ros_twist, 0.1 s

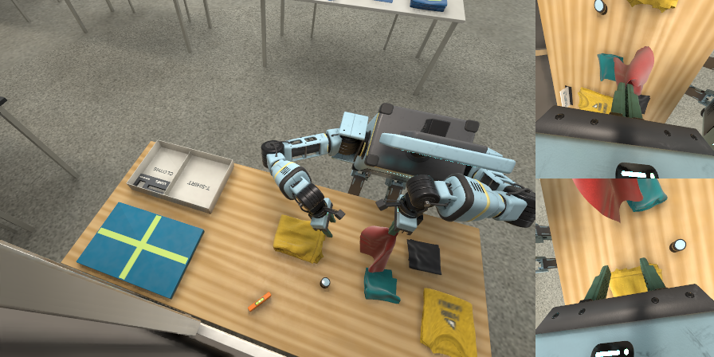R 470 -234 184, 0 49 -87, 100 0 0, 52. L 470 -48 299, 15 0 -99, -99 0 -15, 2. Base. Camera 908 -321 1136, -51 -19 -84, -32 95 -2

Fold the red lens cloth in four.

right_twist: {linear: {x: -0.011, y: 0.008, z: -0.026}, angular: {x: -0.19, y: 0.00, z: 0.00}}
right_gripper: {position: 0.048}
left_twist: {linear: {x: -0.047, y: -0.071, z: -0.083}, angular: {x: 0.00, y: 0.12, z: 0.00}}
left_gripper: {position: 0.000}
cmd_vel: {linear: {x: 0.000, y: 0.000}, angular: {z: 0.00}}
